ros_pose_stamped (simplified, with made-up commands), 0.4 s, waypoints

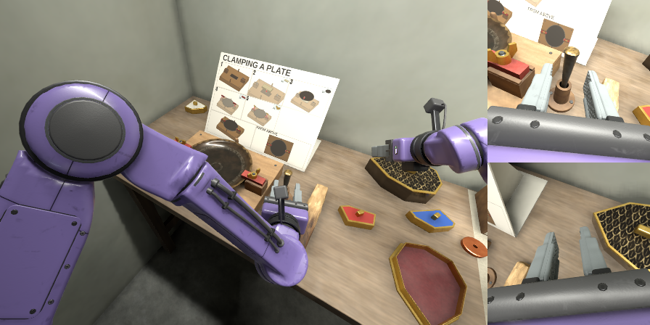R 566 -341 162, 70 7 -71, 10 -99 0, 30. L 476 -87 106, 95 -17 -26, -17 -98 0, 43. Base. Head 3 46. Camera 131 4 552, 70 3 -72, 5 -100 0
right_pose: {position: {x: 0.5661, y: -0.3410, z: 0.1624}, orientation: {x: -0.924, y: -0.047, z: -0.380, w: 0.019}}
right_gripper: {position: 0.0305}
left_pose: {position: {x: 0.4760, y: -0.0875, z: 0.1059}, orientation: {x: 0.791, y: -0.068, z: 0.606, w: 0.054}}
left_gripper: {position: 0.0428}
base: {forward: 0.0000, left: 0.0000, turn_left: 0.000}
head: {pan: 0.049, tilt: 0.800}

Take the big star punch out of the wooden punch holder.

right_pose: {position: {x: 0.5662, y: -0.3407, z: 0.1624}, orientation: {x: -0.924, y: -0.046, z: -0.380, w: 0.019}}
left_pose: {position: {x: 0.5262, y: -0.0959, z: 0.0857}, orientation: {x: 0.791, y: -0.068, z: 0.605, w: 0.054}}
left_gripper: {position: 0.0496}
